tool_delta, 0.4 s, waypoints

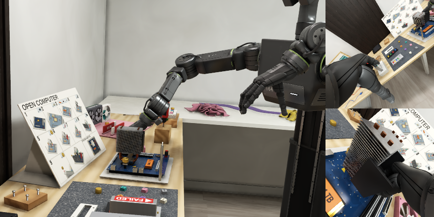R -94 451 1374, -1 100 0, -99 -1 -16, 8, tips 14 26 105, 14 54 105, 6 37 58, -8 35 53, -18 33 48. L 251 162 847, 0 100 0, 100 0 -4, 81, tips 13 10 103, 18 -89 104, 3 -90 105, -11 -90 102, -24 -88 86. Base. Camera 513, 1 20 98, 100 -6 0

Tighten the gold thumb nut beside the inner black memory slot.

R501500500500500500507t495496499i503505500m500500500r500500500l500500500 L500500500 B500500500
